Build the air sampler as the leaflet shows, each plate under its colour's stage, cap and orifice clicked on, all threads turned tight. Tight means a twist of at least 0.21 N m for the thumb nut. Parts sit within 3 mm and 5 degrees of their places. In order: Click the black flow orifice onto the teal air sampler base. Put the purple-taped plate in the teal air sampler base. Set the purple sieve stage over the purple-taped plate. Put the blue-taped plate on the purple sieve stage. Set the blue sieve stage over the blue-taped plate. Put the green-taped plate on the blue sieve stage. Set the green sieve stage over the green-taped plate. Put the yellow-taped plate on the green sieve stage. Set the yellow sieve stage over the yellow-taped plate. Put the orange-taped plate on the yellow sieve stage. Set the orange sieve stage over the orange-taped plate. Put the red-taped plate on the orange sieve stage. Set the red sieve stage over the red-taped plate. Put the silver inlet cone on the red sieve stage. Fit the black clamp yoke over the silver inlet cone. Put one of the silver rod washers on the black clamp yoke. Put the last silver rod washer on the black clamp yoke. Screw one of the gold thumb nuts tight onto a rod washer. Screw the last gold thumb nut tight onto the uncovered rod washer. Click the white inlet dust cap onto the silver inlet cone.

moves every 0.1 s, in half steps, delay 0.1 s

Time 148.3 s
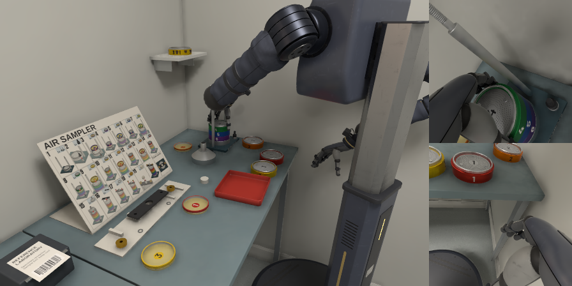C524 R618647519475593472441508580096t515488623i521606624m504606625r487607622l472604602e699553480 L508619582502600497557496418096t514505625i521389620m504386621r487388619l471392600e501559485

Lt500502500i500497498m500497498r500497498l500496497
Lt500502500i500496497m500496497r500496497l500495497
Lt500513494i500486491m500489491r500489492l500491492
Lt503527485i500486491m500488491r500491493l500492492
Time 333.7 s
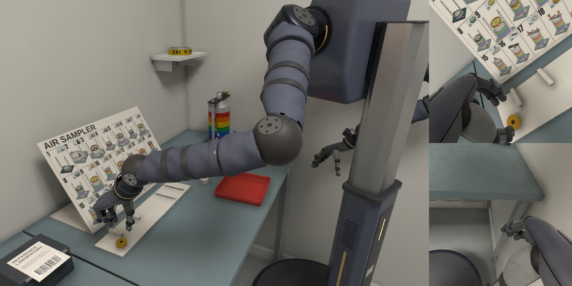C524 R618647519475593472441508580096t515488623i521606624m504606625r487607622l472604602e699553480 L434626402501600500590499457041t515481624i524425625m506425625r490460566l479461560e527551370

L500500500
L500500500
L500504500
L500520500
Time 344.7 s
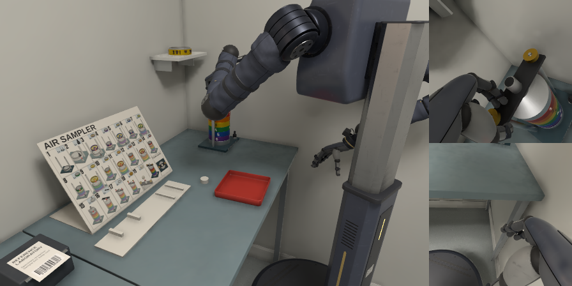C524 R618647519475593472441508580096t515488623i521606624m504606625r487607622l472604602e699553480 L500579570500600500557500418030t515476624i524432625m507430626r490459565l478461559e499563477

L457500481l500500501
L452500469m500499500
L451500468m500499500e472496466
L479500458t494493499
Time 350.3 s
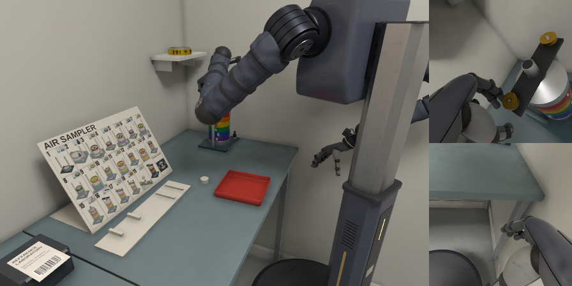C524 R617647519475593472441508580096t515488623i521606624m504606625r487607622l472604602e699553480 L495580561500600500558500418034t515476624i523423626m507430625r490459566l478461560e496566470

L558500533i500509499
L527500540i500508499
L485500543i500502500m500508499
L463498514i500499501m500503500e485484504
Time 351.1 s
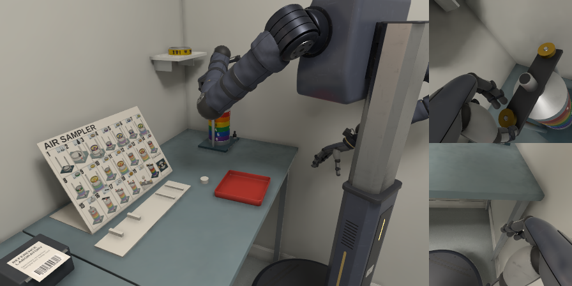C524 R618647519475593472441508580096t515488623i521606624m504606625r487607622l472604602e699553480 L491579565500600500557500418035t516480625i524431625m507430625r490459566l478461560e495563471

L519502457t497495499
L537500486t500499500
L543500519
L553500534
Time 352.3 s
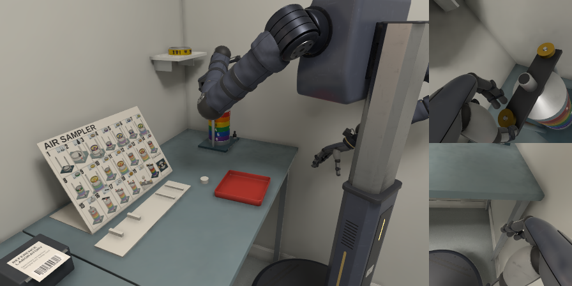C524 R618647519475593472441508580096t515488623i521606624m504606625r487607622l472604602e699553480 L491580565500600500557500418035t516481625i524430625m506430625r490459566l478461560e494563471

L507502479t497494499
L515502490t500498500
L510498497t501500500
hold
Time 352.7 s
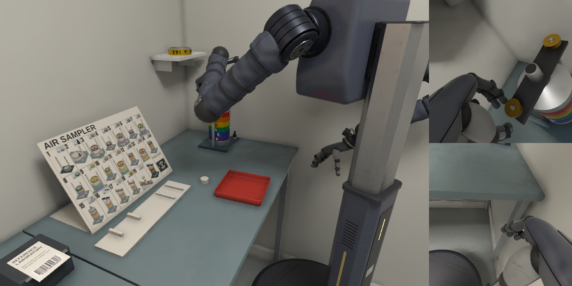C524 R618647519475593472441508580096t515488623i521606624m504606625r487607622l472604602e699553480 L492580562500600500557500418030t515475624i524430625m506430625r490459566l478461560e494564469

hold
L500500490
L506500482
L520500499
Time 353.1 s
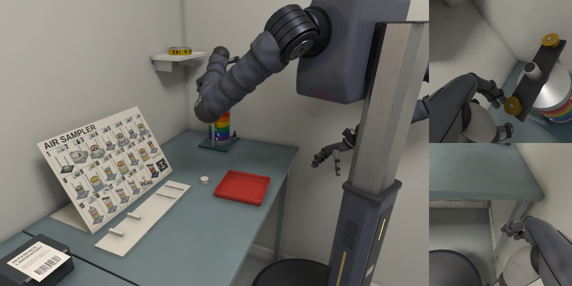C524 R618647519475593472441508580096t515488623i521606624m504606625r487607622l472604602e699553480 L493580560500600500557500418031t515476624i524429625m506430625r490459566l478461560e494565468

L534500524
L550500534i500503500
L552500533i500506499
L526500533i500504500m500503500
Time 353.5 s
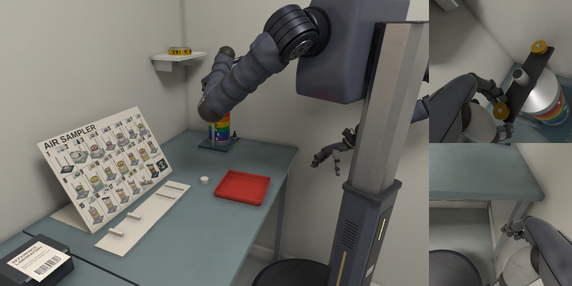C524 R618647519475593472441508580096t515488623i521606624m504606625r487607622l472604602e699553480 L501580566500600500557500418033t515476624i524430625m506426626r490459566l478461560e498565474

L493500529i500501500m500505499
L468498505i500499500m500502500
L458500480i500499500
L452502469m500499500
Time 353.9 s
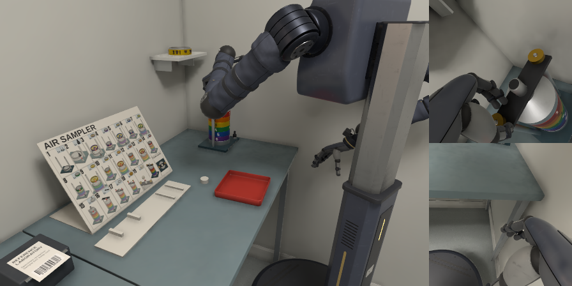C524 R618647519475593472441508580096t515488623i521606624m504606625r487607622l472604602e699553480 L497580568500600500557500418032t517478625i524430625m506431625r490459566l478461560e497564474

L454500468m500499500
L479500468t496496499
L512500470t499498500
L533500494
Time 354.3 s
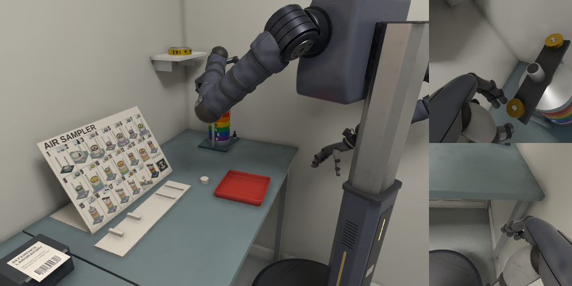C524 R618647519475593472441508580096t515488623i521606624m504606625r487607622l472604602e699553480 L492580561500600500557500418031t515476624i524430625m506430625r490459566l478461560e494565468

L540500521
L550500534e518496535
L552500533i500506499
L526500533t500501500m501503500
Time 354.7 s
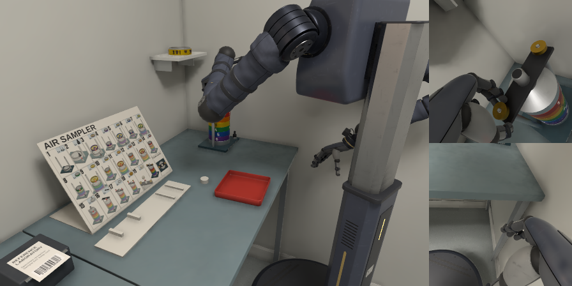C524 R618647519475593472441508580096t515488623i521606624m504606625r487607622l472604602e699553480 L501580566500600500557500418033t515476624i524430625m506426626r490459566l478461560e498565474

L491500530i500501500m500505499
L467498506i500499500
L458500477
L454500468
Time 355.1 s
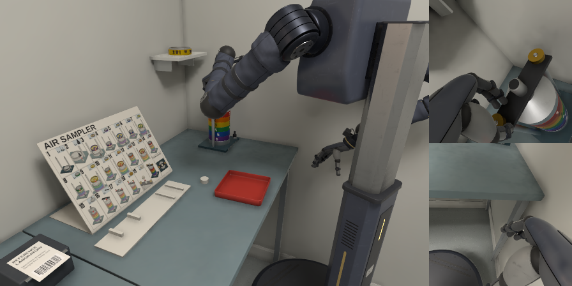C524 R618647519475593472441508580096t515488623i521606624m504606625r487607622l472604602e699553480 L496580568500600500557500418033t517479625i524430625m506430625r490459566l478461560e497564474

L455500469
L479500468t498495499
L513500469t500498499
L533500494t500499500
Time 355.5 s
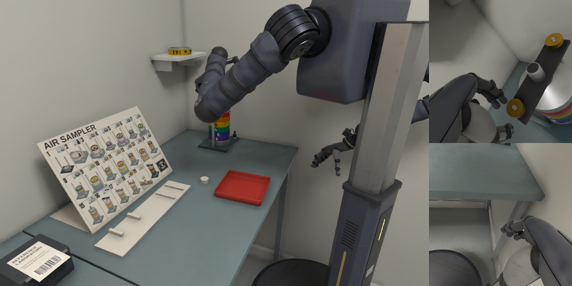C524 R618647519475593472441508580096t515488623i521606624m504606625r487607622l472604602e699553480 L492580561500600500557500418031t515476624i524430625m506431625r490459566l478461560e494565468

L542500523
L550500534m500499500
L551500531t500502500i501503499m500498500
L528500522m501501500
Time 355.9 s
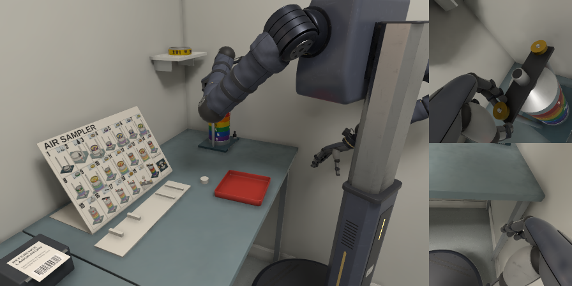C524 R618647519475593472441508580096t515488623i521606624m504606625r487607622l472604602e699553480 L500580566500600500557500418034t515476624i524429625m506425626r490459566l478461560e499565474

L496500511i500499500m501503499
L473500496
L467502485
L477502488
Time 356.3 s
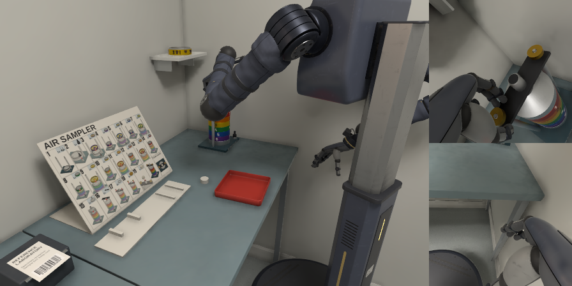C524 R618647519475593472441508580096t515488623i521606624m504606625r487607622l472604602e699553480 L497580566500600500557500418035t515478624i524428625m507429625r490459566l478461560e497565473

hold
hold
hold
hold
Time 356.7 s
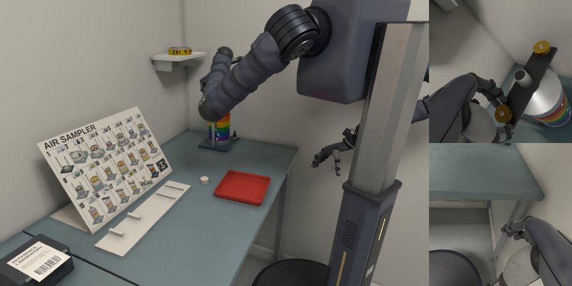C524 R618647519475593472441508580096t515488623i521606624m504606625r487607622l472604602e699553480 L496580565500600500557500418035t515478624i524428625m507429625r490459566l478461560e497565472

L499500498
Lt500492500i500507500m500508500
L500498497t500488500i500511500m500511500
Li500511500m500510500
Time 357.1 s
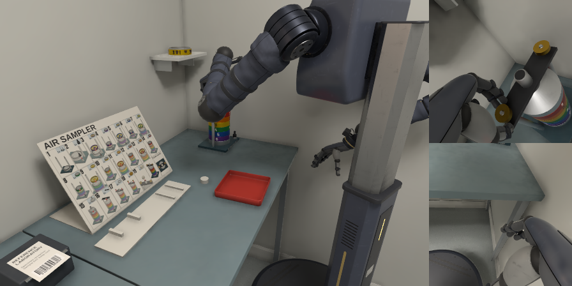C524 R618647519475593472441508580096t515488623i521606624m504606625r487607622l472604602e699553480 L496580565500600500557500418024t515473625i524433625m507433626r490459566l478461560e497565472

Lt501492498i499503499m499504498r500500499l501500499
Lt503476491i498509496m499511494r500500497l501500497
Lt505462482i497516493m499517490
Lt504470487i498514495m499514493r500500497l501500497
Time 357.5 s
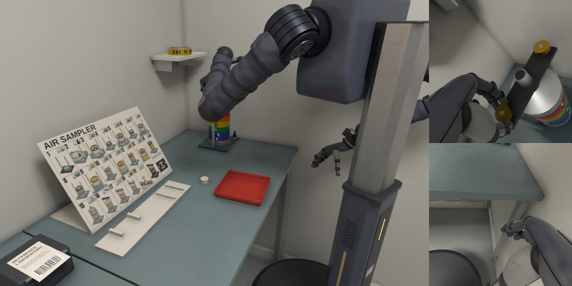C524 R618647519475593472441508580096t515488623i521606624m504606625r487607622l472604602e699553480 L496580565500600500557500418021t515470624i524434625m506434625r490459564l479461557e497565472

Lt503476490i498512496m499512494r500500497l501499497
Lm499512495r500500497
L501496502r500500497l500500498
Lr500500497l500500498
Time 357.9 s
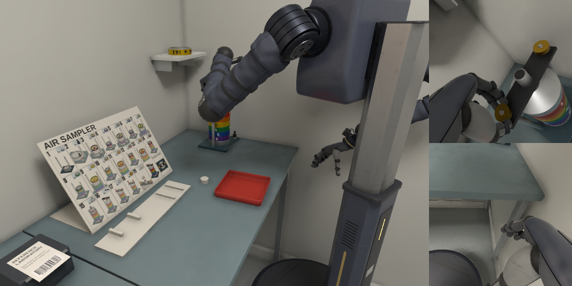C524 R618647519475593472441508580096t515488623i521606624m504606625r487607622l472604602e699553480 L496580565500600500557500418021t515470624i524434625m506435624r490460560l479460554e497565472

L500496500
Lr500499497l500499498
hold
L500496500500502500500t503470487i498515495m500514494
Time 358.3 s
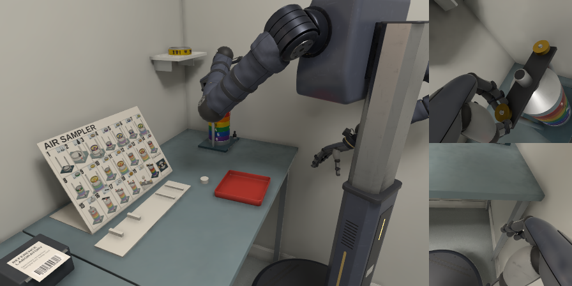C524 R618647519475593472441508580096t515488623i521606624m504606625r487607622l472604602e699553480 L496580565500600500557500418021t515470624i524434625m505435624r490459557l479460552e497565472

L500496500500516500500t504466485i498517494m500516493r499499499l500499499
L500496500500532500500t504465483m500517492e477488485
L500496500502540499500r499499499
L501496502502540499500r500499499
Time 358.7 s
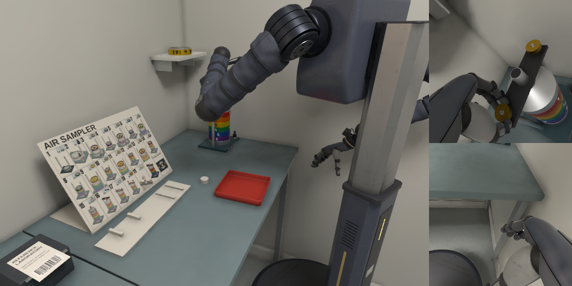C524 R618647519475593472441508580096t515488623i521606624m504606625r487607622l472604602e699553480 L496580565500600500540500408020t515470623i525434625m506435624r490458556l478459551e493563469

L501496502500538500500
L501496502500540500500
L501496502500540500500
L501496502502540499500
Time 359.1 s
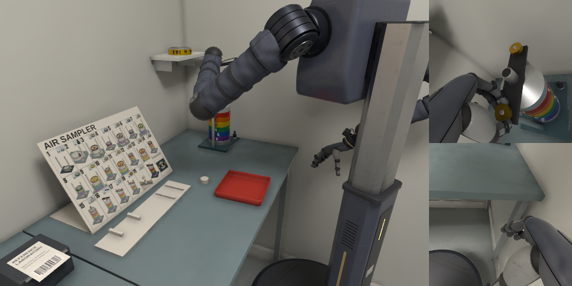C524 R618647519475593472441508580096t515488623i521606624m504606625r487607622l472604602e699553480 L496580565500600500511500401020t515470623i525435625m506435624r490457556l478459551e490561467

L501496502502540499500
L503496500500538500500
L503496500500538500500
L503496500500540500500i496518493
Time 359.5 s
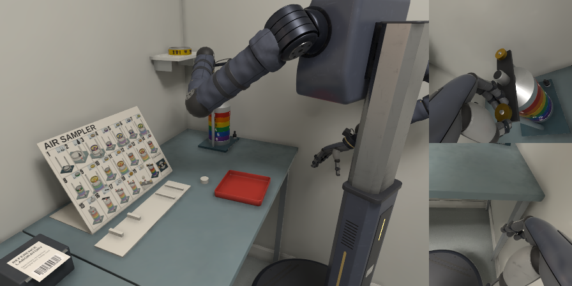C524 R618647519475593472441508580096t515488623i521606624m504606625r487607622l472604602e699553480 L496580565500600500482500402020t515470623i525435625m506435624r490457556l478459551e487558467

L503496500500540500500
L503496500500536500500
L503496500500524500500
hold
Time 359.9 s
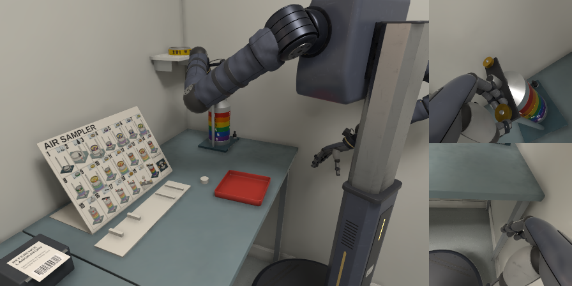C524 R618647519475593472441508580096t515488623i521606624m504606625r487607622l472604602e699553480 L496580565500600500458500409021t515470623i523434625m506435624r490457556l478459551e486555469

hold
L502498499
hold
hold
Lt502465484
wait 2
